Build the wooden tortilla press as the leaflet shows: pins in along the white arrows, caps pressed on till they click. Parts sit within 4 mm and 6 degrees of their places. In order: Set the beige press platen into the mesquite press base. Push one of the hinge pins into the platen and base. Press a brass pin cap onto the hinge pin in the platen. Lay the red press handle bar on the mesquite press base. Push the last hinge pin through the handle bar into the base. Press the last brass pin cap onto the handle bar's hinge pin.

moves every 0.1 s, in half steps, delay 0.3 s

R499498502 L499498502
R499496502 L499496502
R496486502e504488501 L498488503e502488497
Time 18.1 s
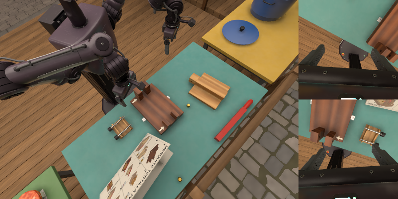C566 R464647321500600500462500408110e390573299 L516646394500600500462500408110e476571460

R496474502e504474501 L496474502e502476497
R498462503e504464501 L496462502e502466497
R499454502e505458503 L499454502e500460493
R499448502e504454505 L499448502e498456492
R497454501e505456503 L499454502e502458494
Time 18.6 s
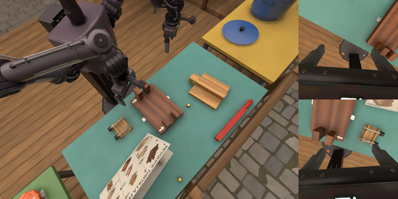C566 R464642321500600500462500408110e390568300 L516641394500600500462500408110e476567460

R499456502e504458501 L497456501e501460496
R499460502e506460499 L497460501e502462497
R498460503e504460501 L498462503e502462497
R498460503e504458501 L498460503e502462497
R499458502e506458502 L498458503e502460494
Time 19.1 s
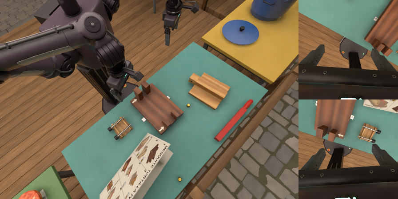C566 R464629321500600500462500408110e390557300 L516628394500600500462500408110e475555459

R497458501e504458501 L499458502e502460494
R497458501e504460501 L497460501e503460495
R498460503e506460499 L497460501e503462495
R498460503e507460500 L498460503e503462495
R499460502e506460502 L498458503e502462497
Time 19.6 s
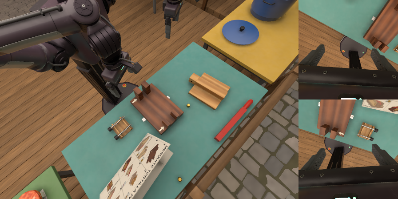C566 R464617321500600500462500408110e390545300 L516616394500600500462500408110e475543459

R499460502e504460501 L498460503e502462497
R498462503e506460499 L499464502e503462495
R496468502e508462496 L497470501e507464497
R497480501e508474496 L496480502e507474497
hold
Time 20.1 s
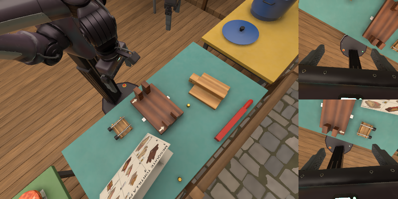C566 R464607321500600500462500408110e390534300 L517606394500600500462500408110e476533459

hold
hold
L499496502
hold
B500500499
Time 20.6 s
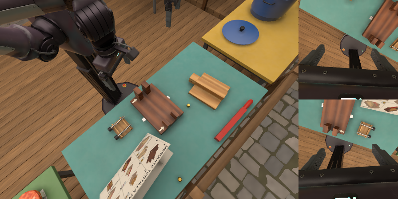C566 R464605321500600500462500408110e391531299 L516604394500600500462500408110e476529460

B502503494
B505507485
B509511475
B512515465
B516520456
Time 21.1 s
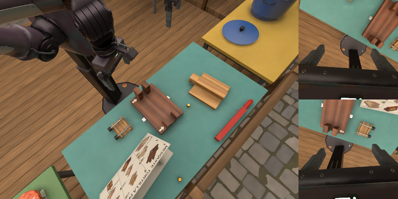C566 R463605320500600500460501408110e390531300 L517604392500600500460500408110e479529459

B519523447
B521526440
B523529434
B526531429
B527532425
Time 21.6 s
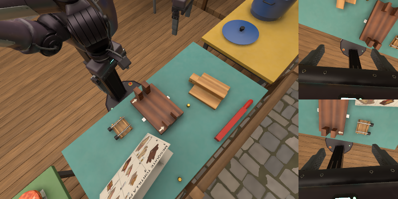C566 R460605315500600500442500418110e384531309 L527604374500600500442500418110e499529449

B528533422
B529533421
B529533421
B528533422
B527532425
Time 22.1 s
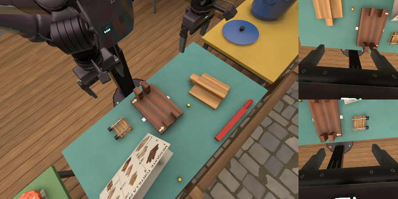C566 R453605309500600500423500436110e378531325 L533604349500600500423500436110e529529426

B526530429
B523528434
B521526441
B518523448
B515519456
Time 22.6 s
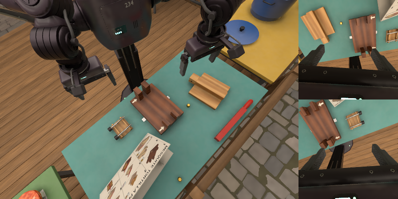C566 R444605305500600500407500462110e376531341 L532604319500600500407500463110e549529396

B512515465
B509511475
B505507485
hold
hold
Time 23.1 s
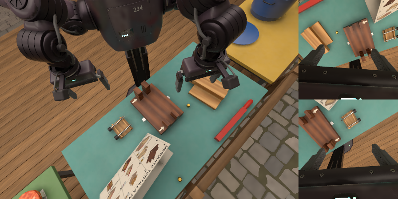C566 R439605304500600500403500475110e377531350 L529604306500600500403500475110e557529378

hold
hold
hold
hold
hold
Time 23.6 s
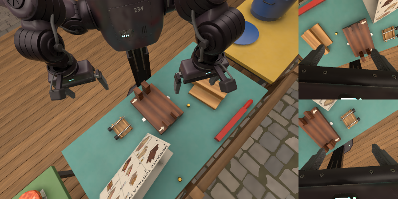C566 R438605305500600500403500476110e377531351 L528604306500600500403500476110e558529377

hold
hold
hold
R497498501
R493498495498498499500
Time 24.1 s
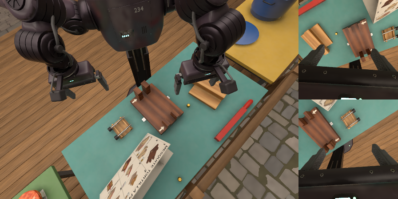C566 R439605304500600500403500476110e377531351 L528604305500600500403500476110e557529377

R488498492498496496500
R481496489497494493500
R471494485496494492500e481506514
R465494480494492491500e477508518
R460496477492488490500e473514518
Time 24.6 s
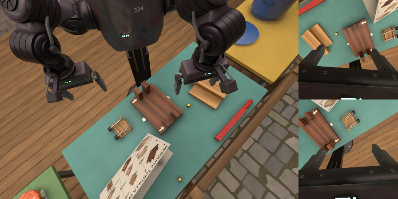C566 R436605302503600499404503473110e375533352 L529604305500600500403500476110e557529377

R455498474491486489500e467520519
R451500473489484488500e464524521
R448504474490482486500e458530522
R444510476489480485500e458536522 L501500503
R444518476486476485500e455542522
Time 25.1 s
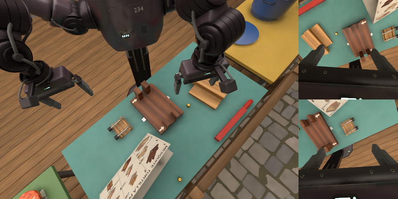C566 R424604295514599493408510462110e365538358 L528604305500600500403500476110e557529377

R447524478484472484500e456548521
R452532479483470483500e459556518
R460542480480468484500e459564513
R473550483480466484500e463568508
R486558485477462484500
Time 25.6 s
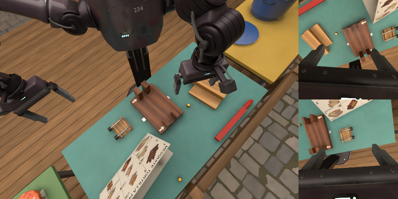C566 R409610287533594486423518439110e352551365 L528604305500600500403500476110e557529377

R500566486474458485500
R516572487473456486500e480578486
R533576491472454488500e486582478
R549576493470452487500e493584471
R563572493471454485500e501580464
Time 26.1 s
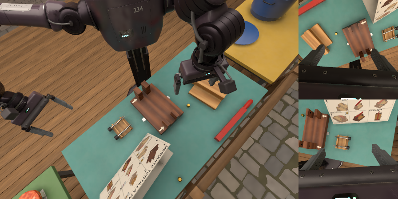C566 R407627282553583483454511412110e343572366 L528604305500600500403500476110e558529377

R574568495476462486500e509574460
R577564498483468486500e514568456
R580558500486472485500e520560453
R589554501486472485500e525552442
R589556508488472489500e530544446
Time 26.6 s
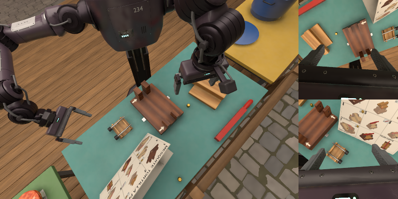C566 R423647279569571489492493401110e344591357 L528604305500600500403500476110e558529377

R584550509486472493500e532532447
R583546514486472495500e536526445
R577542515485474497500e538520446
R571542517486474500500e539512447
R562540519484474501500e539508451
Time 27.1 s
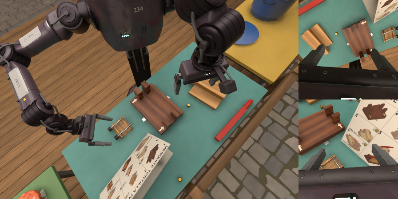C566 R447662280577563502518480404110e352602343 L528604305500600500403500476110e558529377

R558536518483474503500e539504454
R549534517483476503500e538496456
R540532516485478504500e536494462
R532528513487480505500e536496466
R526524511487480505500e533494470
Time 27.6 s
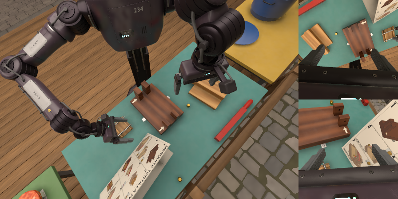C566 R464673284575565512542467415110e362603330 L528604305500600500403500476110e557529377

R520522509487482505500e529488472
R514518507488486504500e524490475
R510514507491488503500e521494483
R507512505492492504500e520494482
R505510503495494504500e516494487
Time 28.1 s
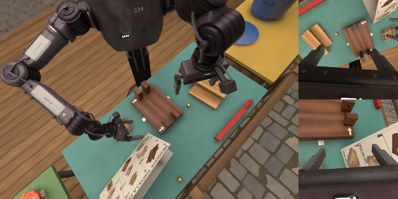C566 R470680287570570516557459429110e369601323 L528604305500600500403500476110e557529377

R503504502496496502500
hold
R501500503
hold
hold
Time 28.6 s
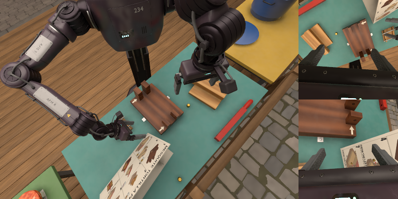C566 R471683287567572516562458434110e372599321 L528604305500600500403500476110e558529377

hold
hold
R502498504
R501496506
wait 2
R501502503500500500460
R503514502500500500460
R506528499500500500460
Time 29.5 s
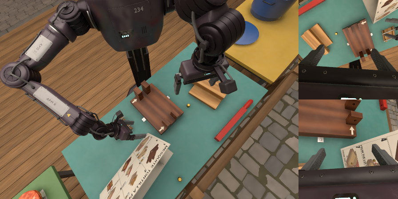C566 R471682287567572516562458434110e371599321 L528604305500600500403500476110e558529377

R508544496
R509556494499500502460
R511556491499500502462
R514548487
R516538487
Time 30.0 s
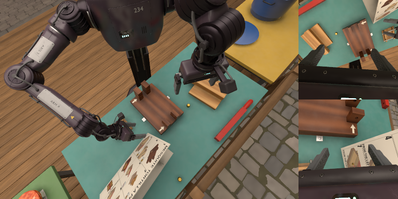C566 R473690286567572517562458434079e376604319 L528604305500600500403500476110e558529377

R520526482
R522514479
R523504477
R524500475
R524500475
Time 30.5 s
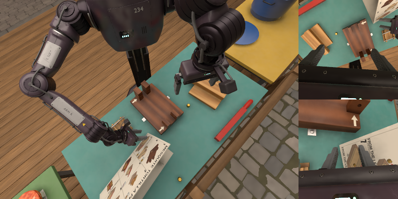C566 R478702281567572517562458434048e385609316 L528604305500600500403500476110e558529377

R524500475
R523500477
R521498480
R517498485
R510498492
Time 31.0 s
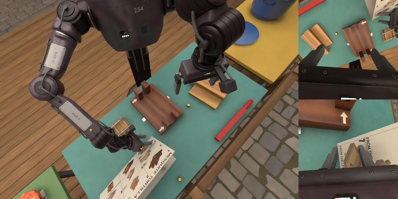C566 R484702274567572517562458434048e394611313 L528604305500600500403500476110e558529377

hold
hold
hold
hold
hold
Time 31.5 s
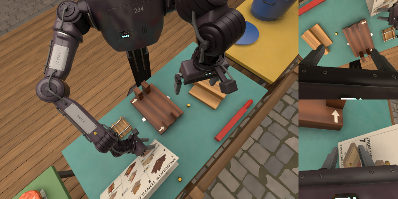C566 R487702271567573516562458434048e397611312 L528604305500600500403500476110e558529377

R499500504
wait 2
R499498502
hold
R501490503 L503506507500498500468
R501474503 L510518514
R499458502 L522540525500494500500
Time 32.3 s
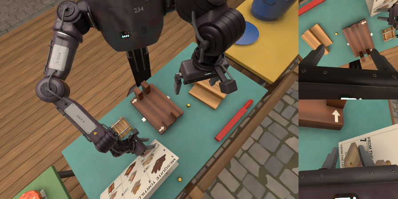C566 R486702271567573516562458434048e397611312 L528604305500600500403500476110e558529377

R501444503e489468495 L535564537500490500500
R492448504502500501500 L546584546500486500500
R474468509505500503500 L551594553500484500500
R444488514510500510500 L552598555499484502500
R409498515515498513500 L550598554499484502500e566566521
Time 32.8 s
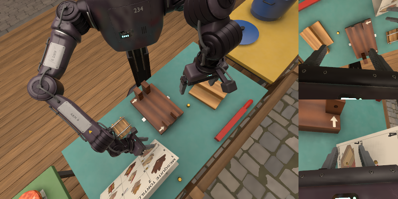C566 R485691271567573516562458434048e393604311 L536618312500600500405500469086e569536380

R386506521520498516500 L552598555500482500500e560570522
R375510523522500520500 L551596557499482497500e559578527
R372516523522500520500 L552594558498482499500e557588534
R374522524522500520500 L555594560500482500500e550588544
R388530522519500518500 L559592563500480500500e541590553
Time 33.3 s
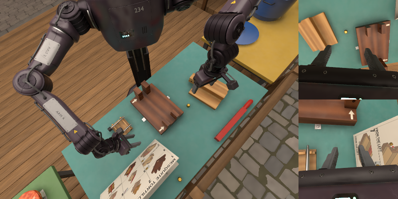C566 R461691275556578528567477429048e384599314 L550646327500600500411500454078e588554388

R410542518516500516500 L557588562500480500500e534594563
R440544512509498511500 L559586565500478500500e524594575
R471538507504498505500 L563584568498476499500e512582581
R489524505 L563584568499476497500e502560577
L561584567501478498500
